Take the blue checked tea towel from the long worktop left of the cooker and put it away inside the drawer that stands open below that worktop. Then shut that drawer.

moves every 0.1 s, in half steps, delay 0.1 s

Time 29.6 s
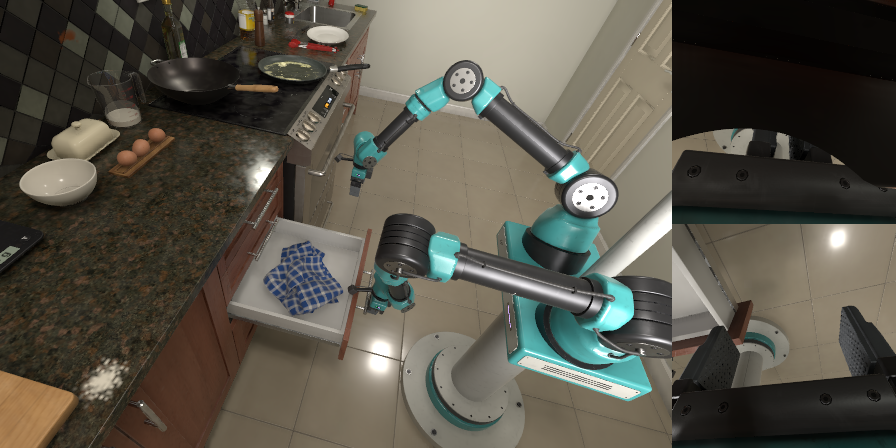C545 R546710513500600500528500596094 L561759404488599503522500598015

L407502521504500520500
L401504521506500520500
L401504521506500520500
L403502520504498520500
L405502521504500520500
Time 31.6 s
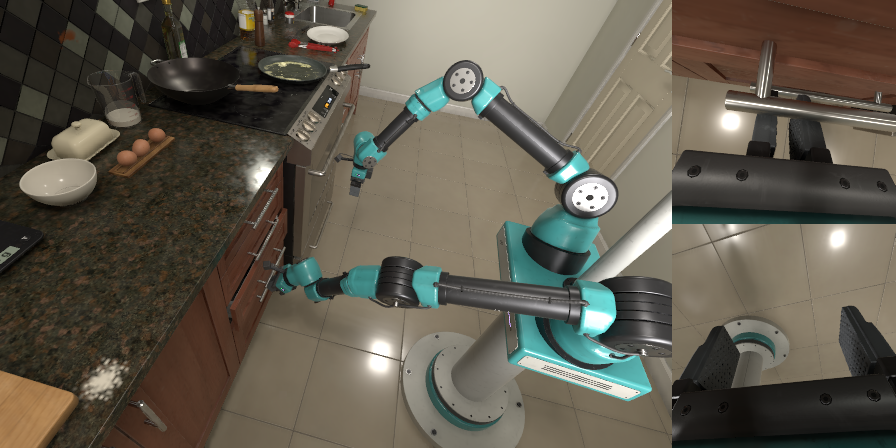C545 R546710513500600500528500596094 L468762425433573515522500598015

L480496504
hold
hold
hold
hold
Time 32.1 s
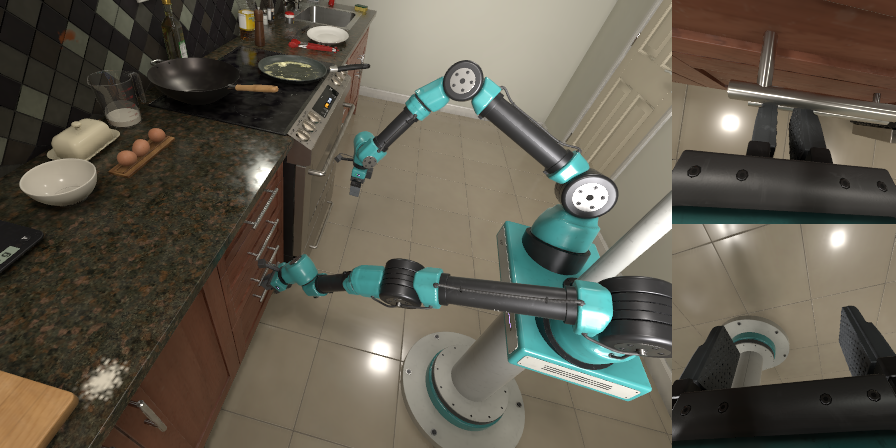C545 R546710513500600500528500596094 L464762425433572515521500598015

hold
L517494497501500498520
L536488492500500496540
L554478487499500493500
L568476485497500492540
L574470483498500490535
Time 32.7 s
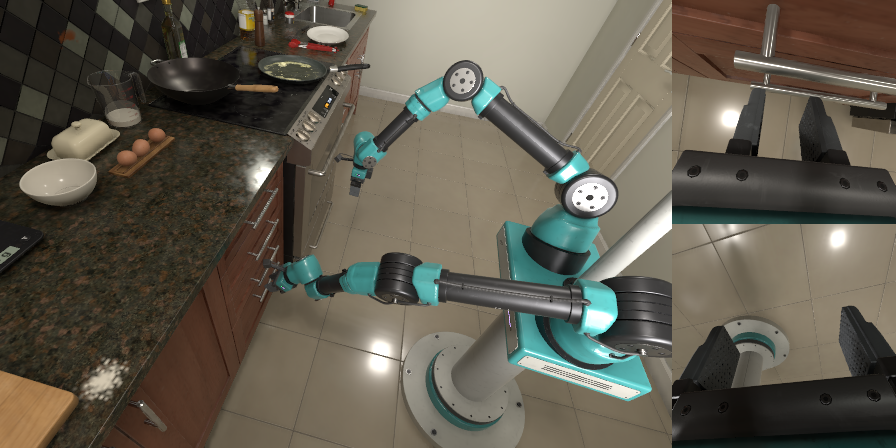C545 R546710513500600500528500596094 L471759424434574514521500598039

L574472483498500490540
L559478487499500493537
L544486491499500493500
L524492496
hold
